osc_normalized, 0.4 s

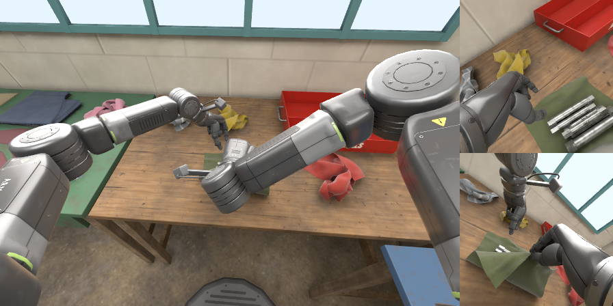R 451 19 938, 40 -5 -91, 91 -12 41, 0, tips 14 41 125, 21 51 126, 4 50 126, -13 47 121, -27 49 109. L 588 67 876, -26 -30 -92, -94 28 18, 28, tips 15 -17 124, 15 -76 126, 6 -43 75, -10 -40 67, -21 -39 59. Base. Head 4 46. Camera 95 7 1377, 66 5 -75, 7 -100 0

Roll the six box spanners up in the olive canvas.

[0.000, 0.000, 0.000, 0.000, 0.000, 0.000, 1.00, 0.000, 0.000, 0.000, 0.000, 0.000, 0.000, 0.000, 0.000, 0.000, 0.000, 0.000, 0.000, 0.000, 0.000, 0.000, -0.032, -0.077, -0.047, 0.030, -0.134, -0.378, 0.56, 0.000, -0.015, -0.003, 0.000, 0.017, -0.003, 0.000, 0.000, 0.000, 0.000, 0.000, 0.000, 0.000, 0.000, 0.000, 0.000, 0.000, 0.000, 0.000, 0.000]
